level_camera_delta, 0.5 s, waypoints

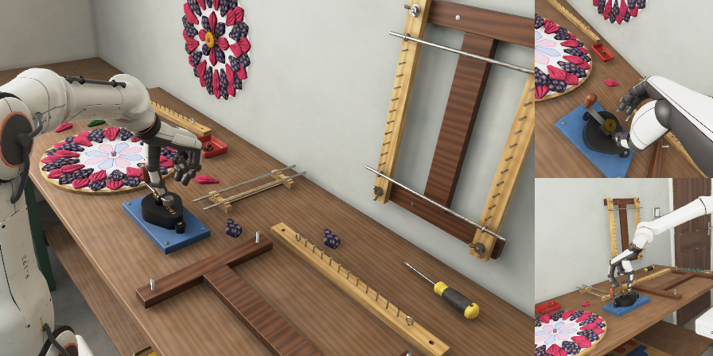R -205 612 1009, -1 100 1, 60 -1 80, 50, tips 11 31 176, 33 102 178, 9 102 178, -14 57 93, -31 55 85. Base. Camera 1524, 3 50 86, 100 -5 0

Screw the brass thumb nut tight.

R473507517499499500499t512501501r500500499l500500500 B500500500
